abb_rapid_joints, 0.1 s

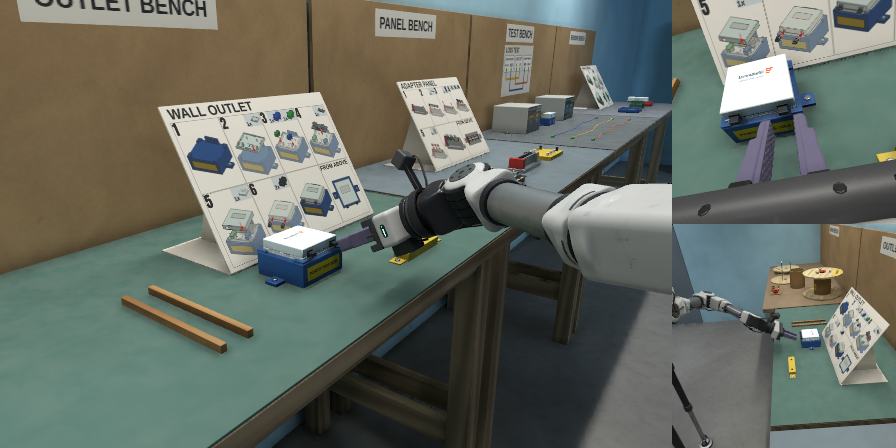R joints -69 78 108 126 -13 -45 110, 790 -42 864, 84 -28 -47, -31 -95 0, 21. Torso joints 631. Base. Camera 562 679 1139, 32 -90 -31, -94 -33 -1
MoveAbsJ [-68.5,78.0,107.9,125.9,-13.0,-45.1,109.7], vmax, fine, tool0;
g_MoveTo 20.9;
Set_torso [631.2];
Set_base [0.0,0.0,0.0];

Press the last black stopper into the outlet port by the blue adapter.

MoveAbsJ [-66.3,94.0,104.3,129.4,-38.2,-47.6,111.8], vmax, fine, tool0;
g_MoveTo 60.9;
